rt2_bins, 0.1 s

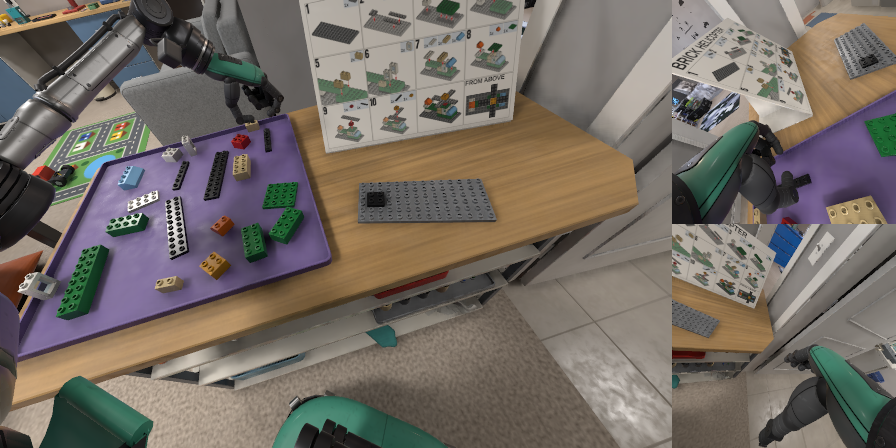R 390 -302 279, 0 0 -100, 100 -1 0, 96, tips 15 -12 123, 21 106 124, 4 106 125, -13 107 122, -28 104 102. L 637 391 79, -1 -1 -100, -66 75 0, 15, tips 17 -26 107, 17 -68 108, 7 -44 74, -10 -41 66, -21 -39 60. Base. Camera 233 32 348, 53 30 -79, 34 -93 -13

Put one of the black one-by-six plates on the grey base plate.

0 128 128 128 128 128 128 0 128 128 128 128 128 128 128 128 128 128 128 128 128 128 128 135 134 120 128 128 120 214 128 128 128 128 128 128 128 128 128 128 128 128 128 128 128 128 128 128
